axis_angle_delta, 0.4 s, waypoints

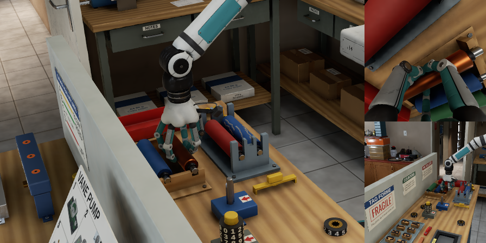R 713 2 52, 0 0 -100, 100 0 0, 53, tips 0 -11 142, 13 -11 143, 25 39 146, -25 39 146, -13 -11 143. Base. Camera 1151 1349 844, -28 -85 -45, -93 35 -8

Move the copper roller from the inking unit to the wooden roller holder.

position: 0.0 0.0 -0.4; rotation: 0.10 -0.99 -0.01 0.2; gripper: 3.8; thumb: 0.0 0.0 -0.2; index: 0.0 0.9 -0.3; middle: 0.1 -0.9 -0.4; ring: -0.2 -1.0 -0.4; little: 0.0 0.9 -0.3
base: 0.0 0.0 0.0
